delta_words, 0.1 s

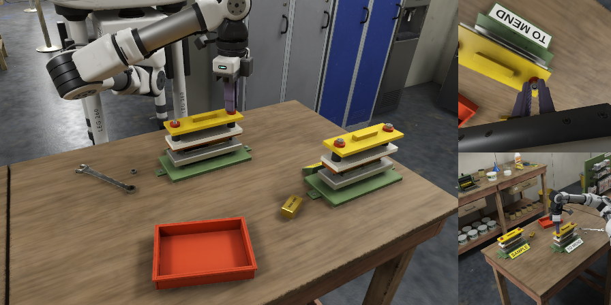R 10 343 737, 1 100 -1, 36 1 93, 13. Base. Camera 1343, 1 55 84, 100 -1 0

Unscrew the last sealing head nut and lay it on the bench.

R right 0 ccw 17 tipleft 1 close 4 B500500500
